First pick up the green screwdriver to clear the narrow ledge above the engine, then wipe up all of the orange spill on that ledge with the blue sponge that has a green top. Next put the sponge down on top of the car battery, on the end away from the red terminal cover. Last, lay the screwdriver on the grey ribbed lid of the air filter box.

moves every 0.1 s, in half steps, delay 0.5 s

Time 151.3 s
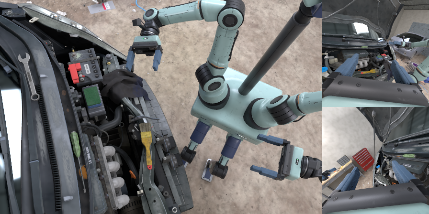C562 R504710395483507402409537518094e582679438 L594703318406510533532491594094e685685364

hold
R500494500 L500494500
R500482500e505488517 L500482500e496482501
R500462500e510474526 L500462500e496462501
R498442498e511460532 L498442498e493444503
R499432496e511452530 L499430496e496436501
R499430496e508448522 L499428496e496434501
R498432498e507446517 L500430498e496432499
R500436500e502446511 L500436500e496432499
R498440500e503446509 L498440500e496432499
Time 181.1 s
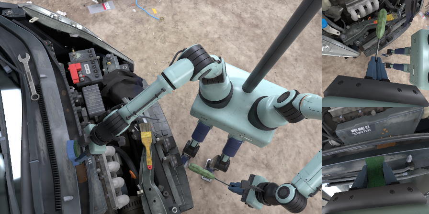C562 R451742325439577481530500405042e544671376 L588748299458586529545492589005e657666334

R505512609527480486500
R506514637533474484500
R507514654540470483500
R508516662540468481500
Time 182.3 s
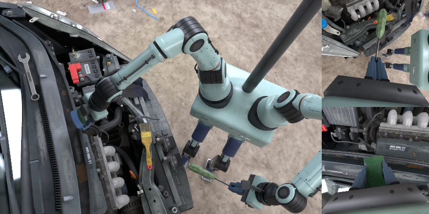C562 R452746364455589496556524421042e539665401 L588748299458586529545492589005e657666334

R480542659542468479500
R478546657542468481500
R475548654542468481500
R471552653542468481500
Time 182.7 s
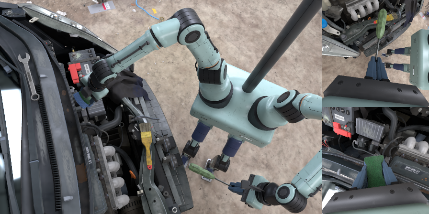C562 R451750389464593509571534438042e537665406 L588748299458586529545492589005e657666334

R467554651542468481500
R464556648542468481500
R462560646542468481500
R460560645542468481500
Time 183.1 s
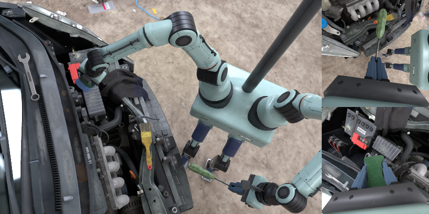C562 R448756413471593524583537459042e531669403 L588748299458586529545492589005e657666334

R458560645542468481500
R458560645542468481500
R458562645542468481500
R456564645542468481500
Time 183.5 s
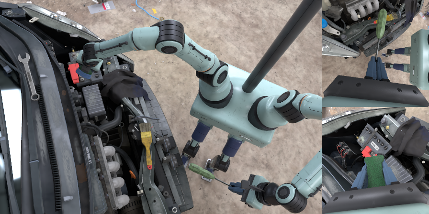C562 R443764435474588540592535481042e521677401 L588748299458586529545492589005e657666334

R458570635540468481500
R462576621540468481500
R473586585535472484500
R483592550528478489500
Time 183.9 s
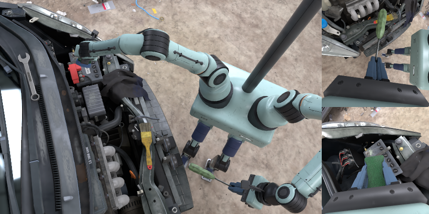C562 R436773457475580554596527504042e510690403 L588748299458586529545492589005e657666334

R491580519519484493500
R497560504
R498534500
hold
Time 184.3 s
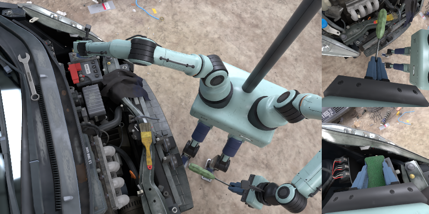C562 R430784478473570566596514524042e501707408 L588748299458586529545492589005e657666334

hold
hold
hold
R504502501500502500518
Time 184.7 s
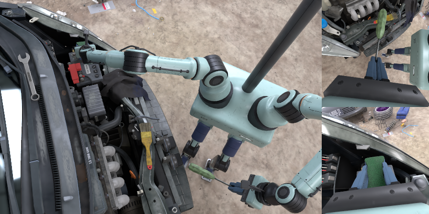C562 R429795482471564571594507533042e498716406 L588748299458586529545492589005e657666334

R508502501500502500537
hold
hold
R499502504500500500500
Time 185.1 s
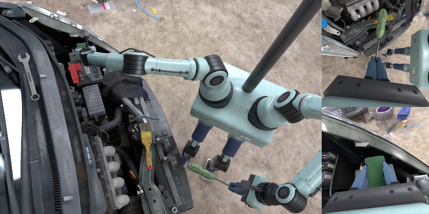C562 R428797482470564571594507534042e498718405 L588748299458586529545492589005e657666334

R502496502
R505476497
R506450489
R510420479
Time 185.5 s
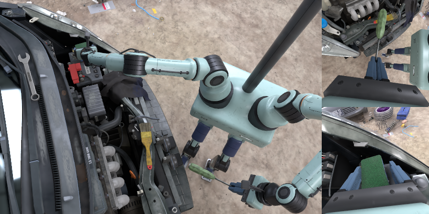C562 R429797482470564571594507533079e498718405 L588748299458586529545492589005e657666334

R516400468498500498500e532412479
R527396448491496492500e544392481
R538402423484494487500e557376490
R549418397475490481500e569370502
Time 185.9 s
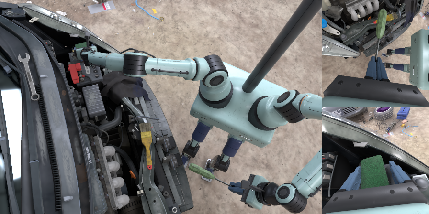C562 R430796482470564571594507533079e499716404 L588748299458586529545492589005e657666334

R555432376468488476497e576372516
R559440364462484471500e579384526
R562444359461484471500
R564444357459482468500
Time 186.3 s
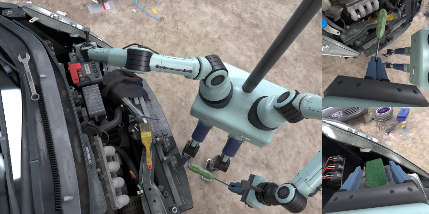C562 R431784478470565570594507533079e502706402 L588748299458586529545492589005e657666334

R564444355459482468500 L495498503
R564442355459482468500 L474494512500504500500
R564442357457482468500 L443488524498506500500
R564442357457484468500 L408482539498510498500
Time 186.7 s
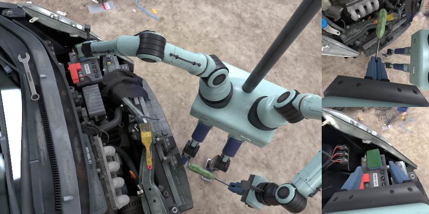C562 R440771459475579556592501539076e516683404 L588748299458586529545492589005e657666334

R564442357457484466497 L381478550497512495500
R564442355457484466500 L366474556497514495500
R564440355457482468500 L362474559495514495500
R566438355457482468500 L359472560495516495500
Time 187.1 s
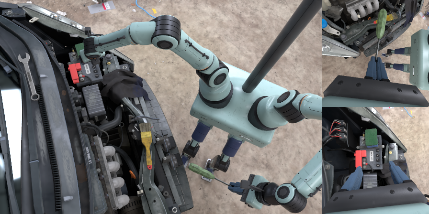C562 R450762438484592537588496548076e526672409 L586747300458586529546492588005e656666334

R566436357457482468500 L359472562497514495500
R566436357457482468500 L359472562497514495500
R566436355459482468500 L359474564497512495500
R566434355459484468500 L360476569496512497500
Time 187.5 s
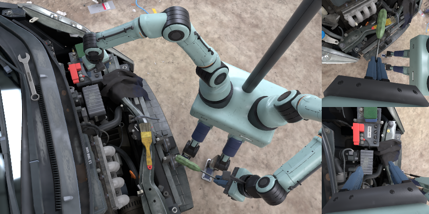C562 R459755419496598518583493555073e530669411 L572745306462587530550492586005e649667333

R568434356459484468497 L363476575496510497500
R568432358459484468500 L368478582498508500500
R565434361461484469500 L373482587
R559438374466486474500 L387484586
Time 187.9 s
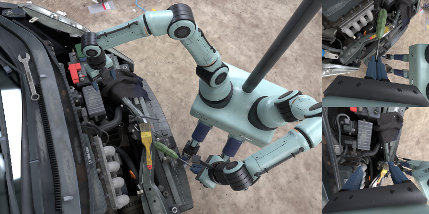C562 R470744395514599494575493566073e533667411 L548740316468590531557492582005e629672333

R551448393472488477500 L406488575
R535464427480492484500 L436492552
hold
hold
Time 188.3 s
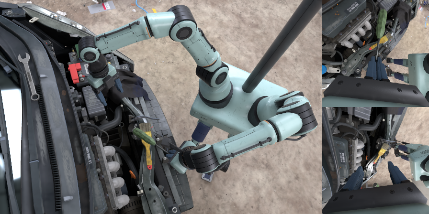C562 R479735376529593478569496572070e533667410 L530737325471591531561493579005e615677336

R503496494
hold
hold
R504522499
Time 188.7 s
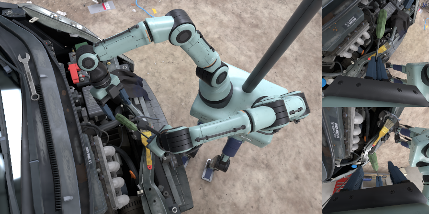C562 R488726358543584466563499577070e531668406 L513735337472591531562493578005e601685342

R507546497
R511568494
R511572494
R509558494
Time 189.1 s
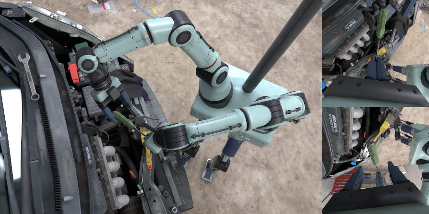C562 R488726357544583465563500578070e531668406 L512735338471591531562493578005e600686343

R507538497
hold
hold
hold
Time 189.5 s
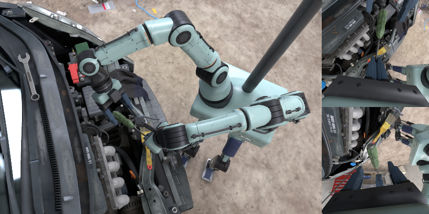C562 R489731356544583465563500578070e531668406 L512735338471591531562493578005e600686343

R500500500500500500460
R500500500498500500460
R500500500498500500460
R500500500500500500469
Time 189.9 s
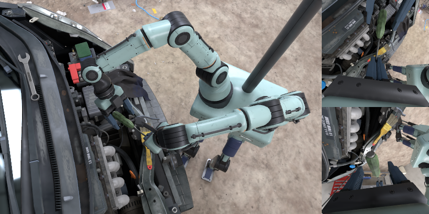C562 R490738356544583465563500578070e531669406 L512735338471591531562493578005e600686343

R500500500500500500500 L500498500500500500500
hold
hold
hold
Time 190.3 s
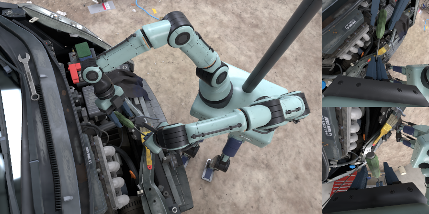C562 R490738356544583464563500578027e530669406 L512735338471591531562493578005e600686343

L500500500500500500540
hold
hold
hold
